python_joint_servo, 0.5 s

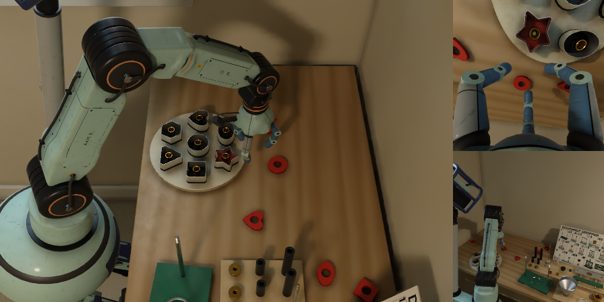R joints -26 12 107 -7 52 -42, 390 186 881, -1 -1 -100, 32 95 -2, 62, tips 0 -41 147, 33 19 147, -34 19 146. Torso joints 143. Base. Camera 334 -651 1987, -1 60 -80, 100 1 0
arm.servo_j([-0.449, 0.206, 1.861, -0.119, 0.913, -0.732])
arm.gripper.move(0.062)
arm.move_thumb(0.000, -0.041, 0.147)
arm.move_index(0.033, 0.019, 0.147)
arm.move_middle(-0.034, 0.019, 0.146)
torso.move(0.143)
base.move(0.000, 0.000, 0.000)

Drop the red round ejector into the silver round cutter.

arm.servo_j([-0.381, 0.364, 1.670, -0.097, 0.908, -0.807])
arm.gripper.move(0.066)
arm.move_index(0.036, 0.021, 0.146)
arm.move_middle(-0.035, 0.020, 0.146)
